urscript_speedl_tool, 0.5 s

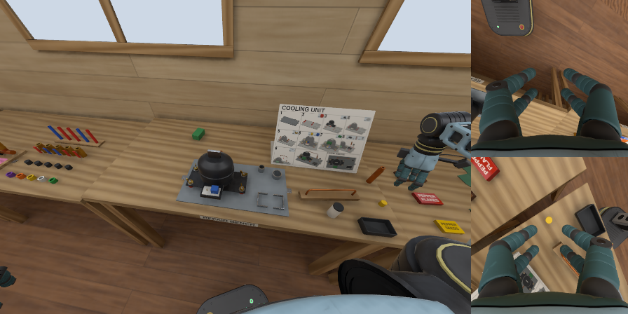R 606 461 332, 16 98 -14, -63 -1 -78, 36, tips 19 -26 131, 19 26 131, -19 25 131, -19 -26 131. L -452 372 12, 0 100 0, -96 0 -29, 40, tips 18 28 131, 19 -28 131, -19 -28 131, -19 28 131. Base. Camera 624, 0 72 70, 100 0 0

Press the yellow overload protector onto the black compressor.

speedl(in_tool([-0.022, -0.001, 0.097, 0.01, -0.01, 0.00]), a=5) # right
rq_move(174) # right
set_thumb([0.000, 0.000, 0.000]) # right
set_index([0.000, 0.000, 0.000]) # right
set_middle([0.000, 0.000, 0.000]) # right
set_ring([0.000, 0.000, 0.000]) # right
speedl(in_tool([0.001, 0.000, 0.000, 0.00, 0.00, 0.00]), a=5) # left
rq_move(163) # left
set_thumb([0.000, 0.000, 0.000]) # left
set_index([0.000, 0.000, 0.000]) # left
set_middle([0.000, 0.000, 0.000]) # left
set_ring([0.000, 0.000, 0.000]) # left
set_base([0.000, 0.000, 0.000])
